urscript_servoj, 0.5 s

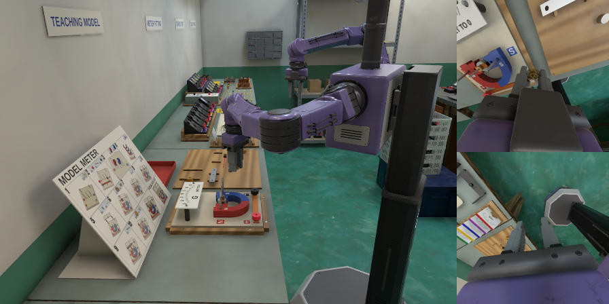R joints 158 51 34 119 -28 -93 -31, 420 -245 244, 0 0 -100, -97 -22 0, 35. L joints 63 87 112 130 -60 -106 76, 378 327 102, 0 0 -100, -1 -100 0, 26. Torso joints 727. Base. Camera -219 1217 558, 54 -77 -35, -82 -57 -2
servoj([2.7493, 0.8909, 0.5969, 2.0799, -0.4870, -1.6236, -0.5327]) # right
rq_move(161) # right
servoj([1.1073, 1.5155, 1.9613, 2.2706, -1.0478, -1.8517, 1.3307]) # left
rq_move(184) # left
set_torso([0.727])
set_base([0.000, 0.000, 0.0000])

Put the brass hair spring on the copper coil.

servoj([2.7477, 0.8906, 0.5967, 2.0796, -0.4893, -1.6221, -0.5332]) # right
servoj([1.0896, 1.8553, 1.9756, 2.1831, -0.9588, -1.7485, 0.3151]) # left
rq_move(197) # left
set_base([0.000, 0.000, -0.0001])
